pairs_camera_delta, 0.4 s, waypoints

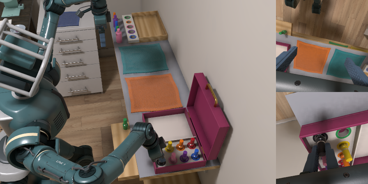R 98 266 1217, 38 60 70, -18 -70 70, 16. L -161 -248 1324, 1 71 70, -17 -69 70, 110. Base. Camera 1910, -1 -71 -70

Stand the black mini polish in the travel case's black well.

R: position x=+0 y=+2 z=+2 rotation rx=-0.1 ry=-0.1 rz=+0.1 grip=-6 | L: position x=+0 y=+0 z=+0 | base forward=+1 left=+1 turn_left=+0.0
